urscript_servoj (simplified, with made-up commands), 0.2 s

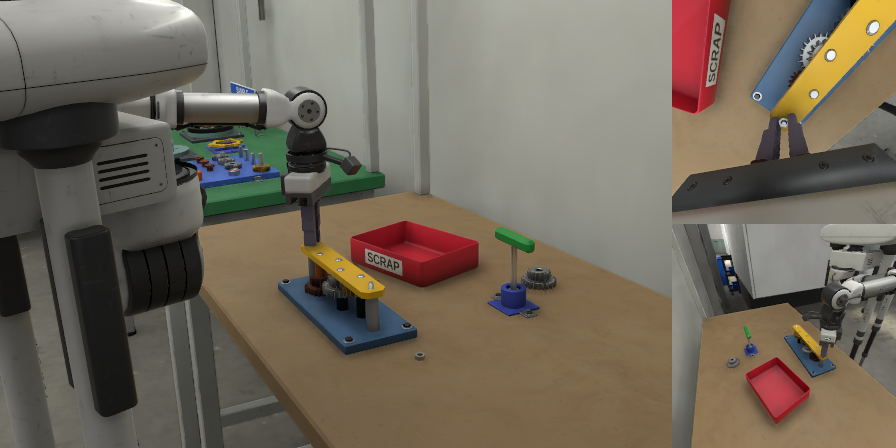R joints -87 111 89 109 70 84 -147, 640 235 917, 0 0 -100, -81 -59 0, 12. Torso joints 557. Base. Camera -105 -815 1340, 58 76 -30, 79 -62 -5
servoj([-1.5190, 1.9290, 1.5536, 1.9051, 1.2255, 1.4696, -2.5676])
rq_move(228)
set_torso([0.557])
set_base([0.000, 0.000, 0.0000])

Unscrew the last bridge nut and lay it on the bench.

servoj([-1.5183, 1.9291, 1.5531, 1.9070, 1.2253, 1.4694, -2.5629])
rq_move(193)
set_base([0.000, 0.000, -0.0002])
